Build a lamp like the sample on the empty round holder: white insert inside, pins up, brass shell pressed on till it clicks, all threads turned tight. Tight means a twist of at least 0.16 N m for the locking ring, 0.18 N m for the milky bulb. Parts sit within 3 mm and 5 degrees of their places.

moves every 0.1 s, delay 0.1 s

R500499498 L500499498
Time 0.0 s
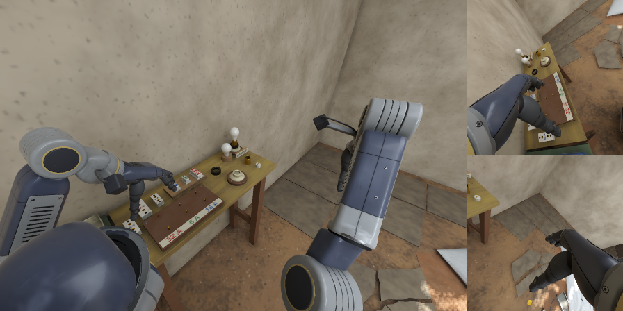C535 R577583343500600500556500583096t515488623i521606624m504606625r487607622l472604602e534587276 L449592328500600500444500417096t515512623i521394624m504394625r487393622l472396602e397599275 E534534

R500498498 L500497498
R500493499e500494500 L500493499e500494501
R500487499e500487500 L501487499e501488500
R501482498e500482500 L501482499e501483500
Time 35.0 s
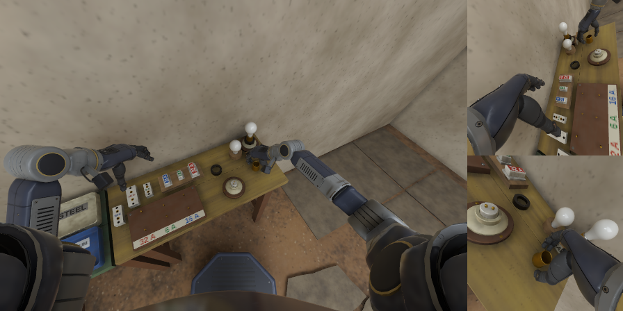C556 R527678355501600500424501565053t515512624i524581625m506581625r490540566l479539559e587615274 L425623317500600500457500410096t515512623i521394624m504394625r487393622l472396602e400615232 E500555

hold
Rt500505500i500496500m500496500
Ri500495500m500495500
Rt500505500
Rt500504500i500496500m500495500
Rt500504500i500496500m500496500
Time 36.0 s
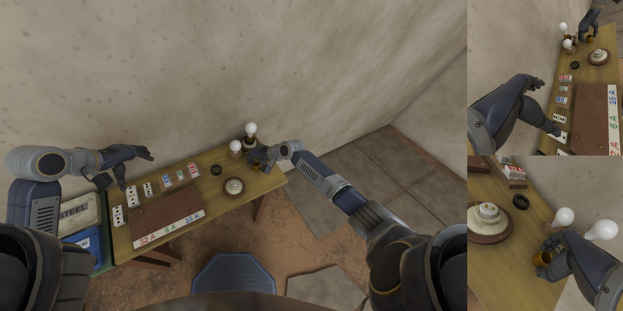C556 R527677355501600500424501565035t516521624i524571625m506571625r490540566l479539559e587615274 L425623317500600500457500410096t515512623i521394624m504394625r487393622l472396602e400615232 E500555

Rt499504500i500496500m500496500
Rt499504500i500496500m500496500
Rt500501500i500496500m500501500
Rt500502500i499500500m500499500
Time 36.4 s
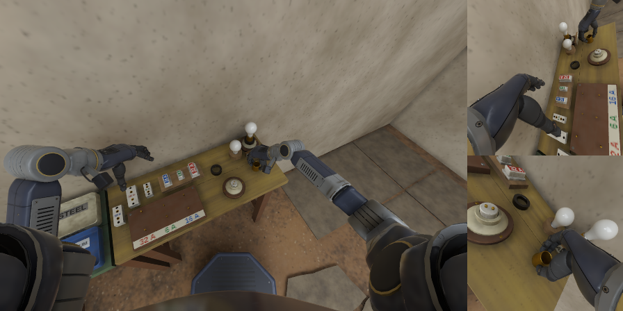C556 R527677355501600500424501565028t515524624i524567625m506567625r490540566l479539559e587615274 L425623317500600500457500410096t515512623i521394624m504394625r487393622l472396602e400615232 E500555

Rt501509498i499497499m500496498r500501498l500501499
R500495499t501515496i499494498m500493497r500500497l501500497
R500489499500499500500t501512497i499495498m500495498r500500497l501500497
R499479498500496500500i499494499m500494499r500500497l501501497
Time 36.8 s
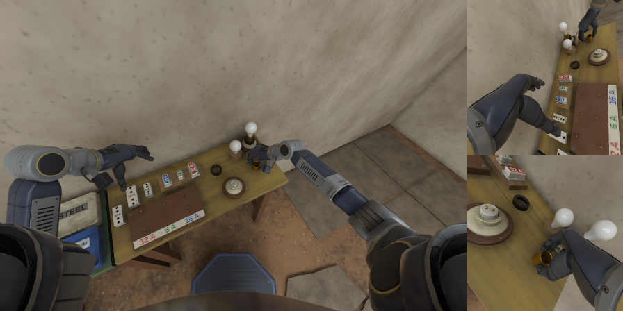C556 R526676355500600500424501565026t515526624i524566625m506567625r490540563l479539557e587615274 L425623317500600500457500410096t515512623i521394624m504394625r487393622l472396602e400615232 E500555

R496471495500494500500t501512498r500500497l501501497e509490506
R489471487500491500500t501513497i499493499m500493498r500500497e509491505
R482474480500489500500t501515496i499492498m500492497r500500497l500500498e505495503
R474480473500489500500t501516496r500501497l500500498e501498502
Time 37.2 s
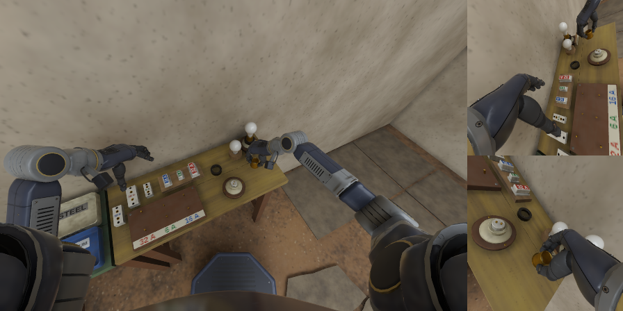C556 R523665351501600500417501556025t515526624i523566625m506567625r491540560l480540554e590612276 L425623316500600500457500410096t515512623i521394624m504394625r487393622l472396602e400615232 E500555

R469485468500489500500
R467487466500488500500l500501499
R468488467499488500500r499501499l500501499
R473492471499489500500
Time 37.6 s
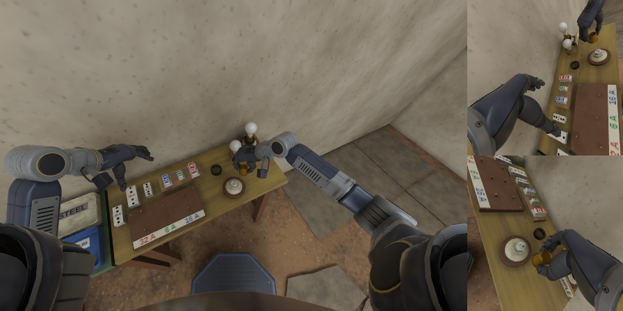C556 R509658338501600501408501540025t515526624i524566625m507567625r491541558l479540552e590612276 L425623317500600500457500410096t515512623i521394624m504394625r487393622l472396602e400615232 E500555

R478497477500489501500
R487505486500489501500r500501499l500501499
R494511493500490500500
R499510497500493500500
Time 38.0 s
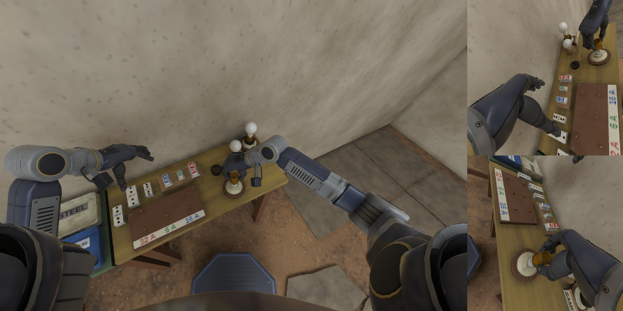C556 R501659330501600500403501525025t515526624i524566625m507567625r490542557l478541551e587612278 L425623317500600500457500410096t515512623i521394624m504394625r487393622l472396602e400615232 E500555

R501507499500495500500
R501503499
hold
hold
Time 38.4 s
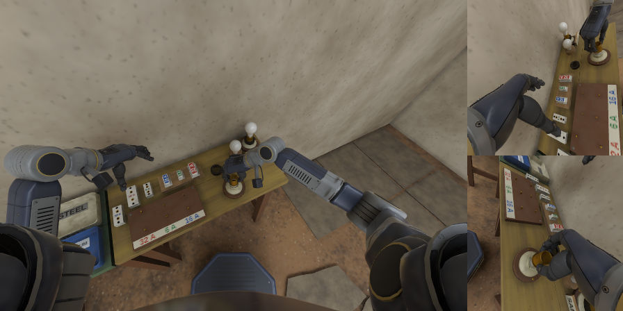C556 R501662330501600500402501518025t515526624i524566625m507567625r490542556l478542551e586612279 L425623317500600500457500410096t515512623i521394624m504394625r487393622l472396602e400615232 E500555

R500501499e501498502
R501504499
R501505499
R501506499
R501507499
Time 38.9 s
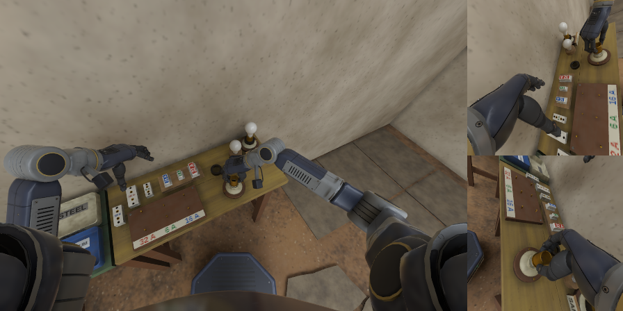C556 R501663330501600500402501519025t515526624i524566625m507567625r490542556l478542551e587612279 L425623317500600500457500410096t515512623i521394624m504394625r487393622l472396602e400615232 E500555

R501508499
R501506499
R501503499
R501501499
